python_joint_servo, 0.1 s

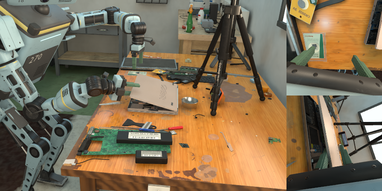R joints 54 -4 -10 101 -138 55 64, 639 -30 76, 69 69 -23, 27 4 96, 32. L joints 134 55 -103 101 95 -85 45, 531 316 87, 0 0 -100, 1 -100 0, 110. Torso joints 308. Base. Camera 1048 -1238 597, -27 88 -40, 95 30 3
right.servo_j([0.936, -0.062, -0.180, 1.758, -2.413, 0.960, 1.112])
right.gripper.move(0.032)
left.servo_j([2.334, 0.964, -1.799, 1.757, 1.657, -1.475, 0.783])
left.gripper.move(0.110)
torso.move(0.308)
base.move(0.000, 0.000, 0.000)

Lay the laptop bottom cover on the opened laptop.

right.servo_j([0.936, -0.063, -0.179, 1.758, -2.412, 0.961, 1.114])
